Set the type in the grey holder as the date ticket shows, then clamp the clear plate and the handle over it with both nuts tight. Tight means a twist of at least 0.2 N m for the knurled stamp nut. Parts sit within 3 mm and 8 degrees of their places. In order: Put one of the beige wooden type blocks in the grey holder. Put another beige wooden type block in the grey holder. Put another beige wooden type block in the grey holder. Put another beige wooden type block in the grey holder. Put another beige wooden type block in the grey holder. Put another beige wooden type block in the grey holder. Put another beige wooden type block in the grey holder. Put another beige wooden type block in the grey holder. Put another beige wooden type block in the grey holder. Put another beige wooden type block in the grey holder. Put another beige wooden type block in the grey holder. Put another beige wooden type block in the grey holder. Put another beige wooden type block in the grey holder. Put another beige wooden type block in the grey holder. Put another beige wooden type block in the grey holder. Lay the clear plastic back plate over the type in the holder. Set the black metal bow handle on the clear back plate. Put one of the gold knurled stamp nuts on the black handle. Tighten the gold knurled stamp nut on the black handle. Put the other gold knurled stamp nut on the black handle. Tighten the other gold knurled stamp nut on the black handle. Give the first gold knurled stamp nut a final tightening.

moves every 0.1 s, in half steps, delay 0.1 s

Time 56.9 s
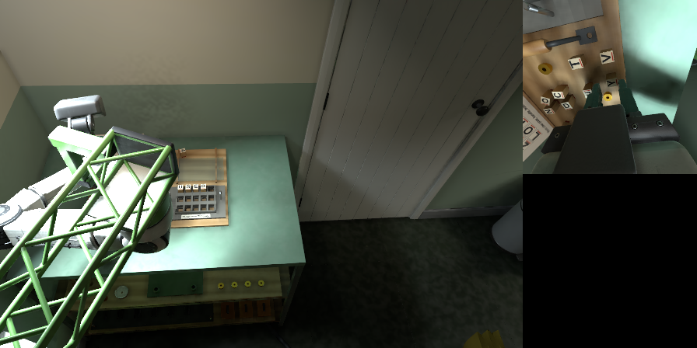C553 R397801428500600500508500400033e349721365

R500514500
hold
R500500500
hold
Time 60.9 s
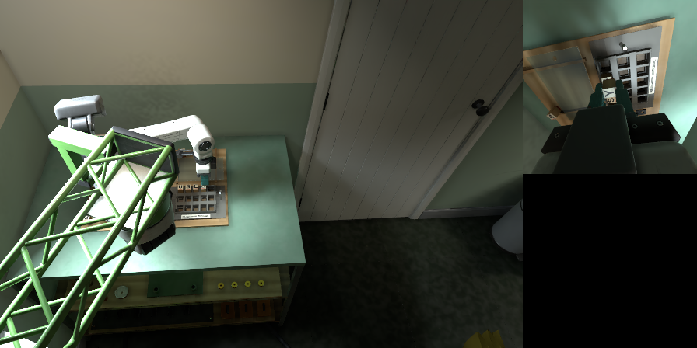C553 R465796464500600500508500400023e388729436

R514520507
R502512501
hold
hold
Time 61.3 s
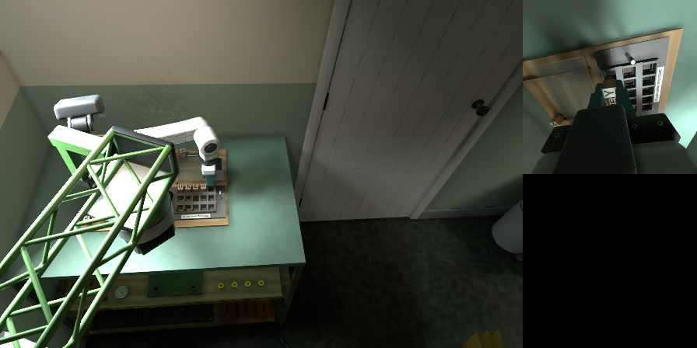C553 R467799465500600500508500400023e390730436

R500500500
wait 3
R500510500
R500522500
R500532500
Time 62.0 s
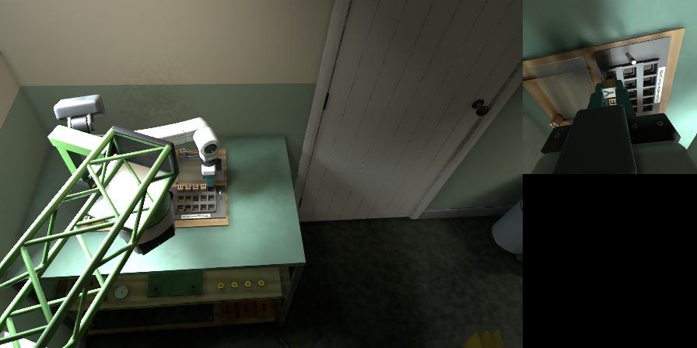C553 R467802465500600500508500400023e390732436

R499534502
R499530502
R500524500
R501520498
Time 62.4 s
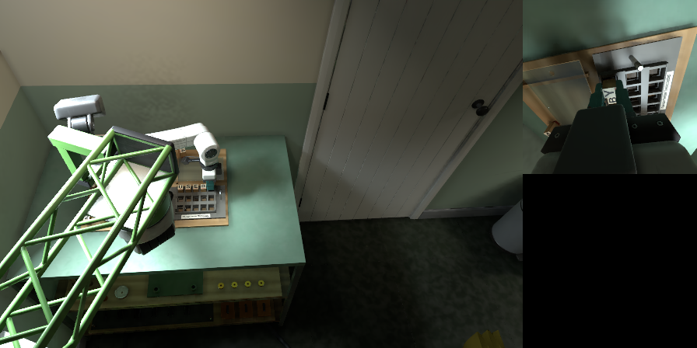C553 R467808465500600500508500400023e391736435

R500516500500500500510
R499510502
hold
hold
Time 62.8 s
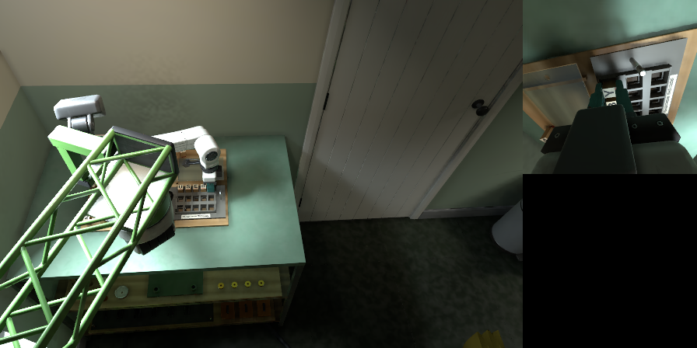C553 R467810465500600500508500400023e391737435

hold
hold
hold
hold
R498486499
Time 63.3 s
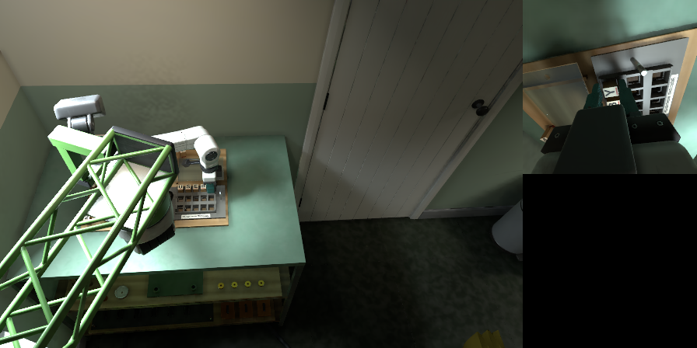C553 R467810465500600500508500400033e391737435

R498468499
R494448498e488468504
R486436493e480460501
R463438487e460460485
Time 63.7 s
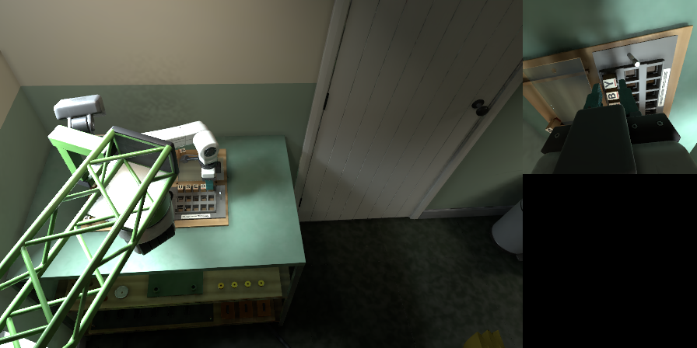C553 R465801464500600500508500400033e389731435

R440450479
R415466469
R398482462
R388494458
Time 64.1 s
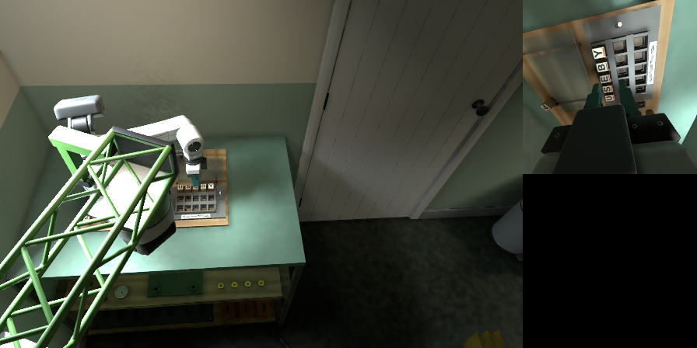C553 R448793458500600500508500400033e374726424

R387502457
R384504458e428480396
R385504459
R385504459
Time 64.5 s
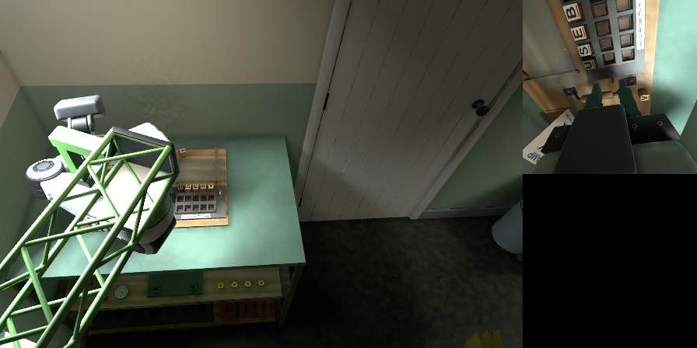C553 R427793451500600500508500400033e361724407

R385504459
R385504459
R385506459e473476393
R385506459
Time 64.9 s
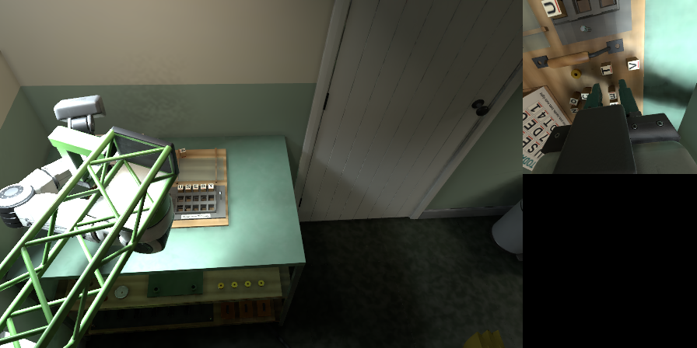C553 R399795441500600500508500400033e350719377

R387504457
R387504457
R385506459
R392510461
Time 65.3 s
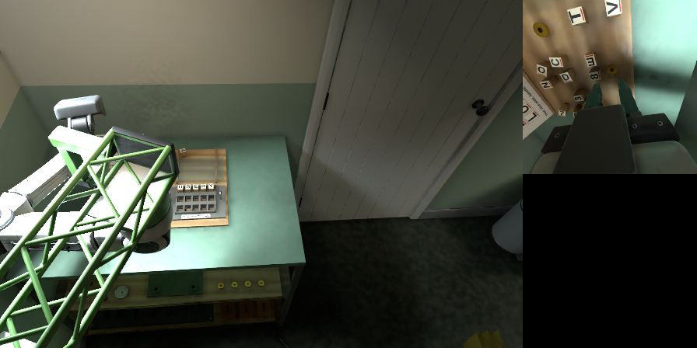C553 R374796432500600500508500400033e348716356

R401514464
R423522472e505500465
R446528480
R471528490
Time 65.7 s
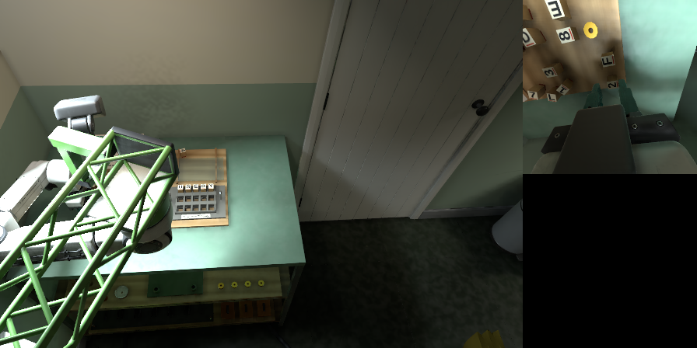C553 R357800425500600500508500400033e349716347

R489526495
R500516500
hold
hold
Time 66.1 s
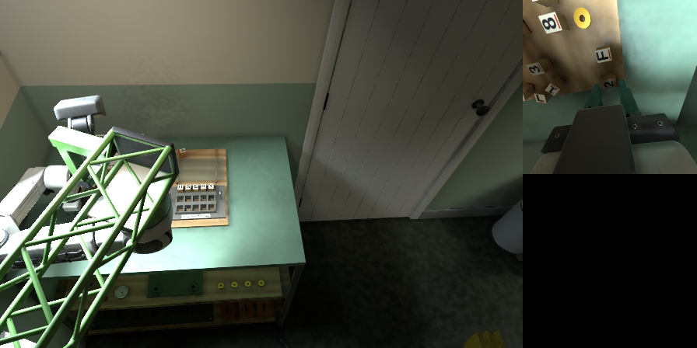C553 R356804425500600500508500400033e350719347

hold
hold
R500512500
R500526500
R503532499
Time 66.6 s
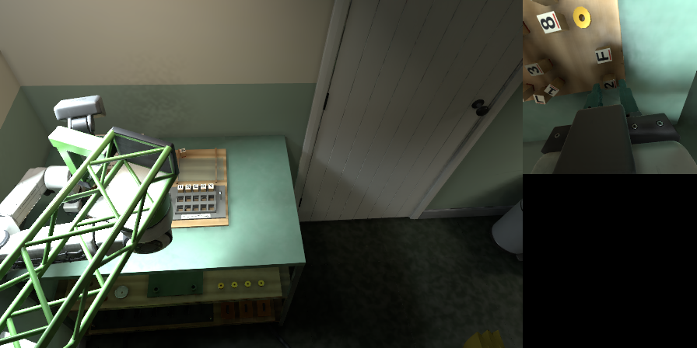C553 R356807425500600500508500400033e350720347

R503528499
R500516500
hold
hold
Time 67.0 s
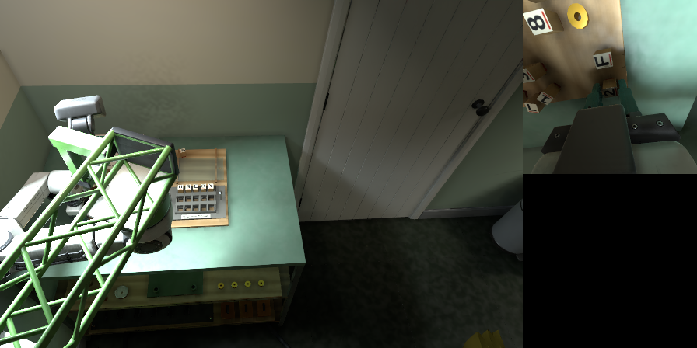C553 R356811425500600500508500400033e350723348

R501500498500500500467
hold
hold
hold
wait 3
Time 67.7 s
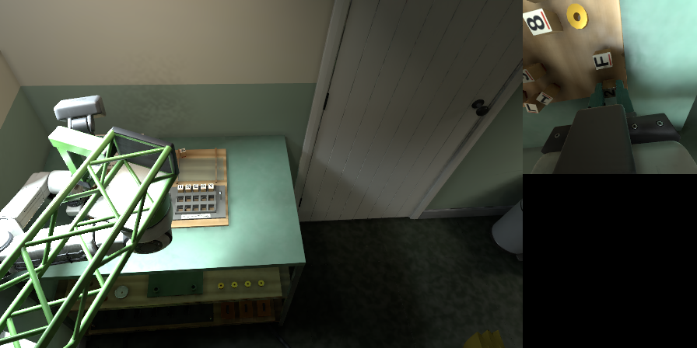C553 R356811425500600500508500400023e350723348

hold
R500486500
R500468500
R502446501
R509432504
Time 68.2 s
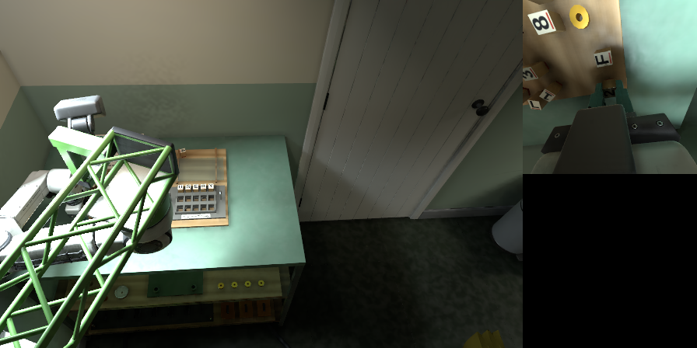C553 R356806425500600500508500400023e350719347

R526426508e494452501
R546432514e494458515
R574446523e494468534
R595464530
